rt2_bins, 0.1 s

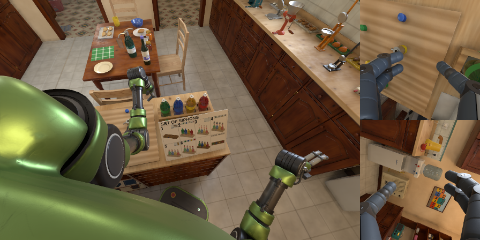R 514 -436 300, 64 -73 -24, 42 7 90, 80, tips 0 -49 146, 12 48 147, -12 48 147. L 531 526 213, -15 34 -93, 67 -65 -35, 54, tips 0 36 145, 12 -35 146, -12 -35 147. Base. Camera 95 32 934, 47 24 -85, 45 -89 0

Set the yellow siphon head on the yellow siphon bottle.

0 128 128 128 128 128 128 94 128 128 128 128 128 128 128 128 128 126 134 125 131 129 113 146 128 128 128 128 128 128 128 128 128 128 128 128
